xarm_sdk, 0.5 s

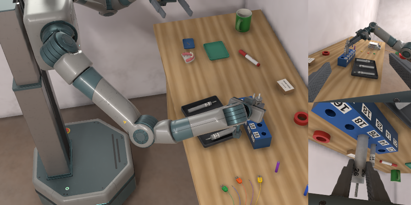R 792 -417 134, 57 60 -56, -73 69 0, 25. L 572 82 260, 26 -96 -10, -92 -28 27, 128. Camera 280 -1505 1366, 7 69 -72, 99 -15 -5
right.set_servo_cartesian([791.7, -416.8, 134.2, 179.7, 56.1, -133.7])
right.set_gripper_position(167)
left.set_servo_cartesian([571.9, 81.9, 259.6, 111.1, -73.2, -5.0])
left.set_gripper_position(850)

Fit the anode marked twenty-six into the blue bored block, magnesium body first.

right.set_servo_cartesian([791.5, -416.6, 89.3, 179.8, 56.1, -133.7])
right.set_gripper_position(0)
left.set_servo_cartesian([572.0, 82.1, 259.6, 111.0, -73.3, -4.9])
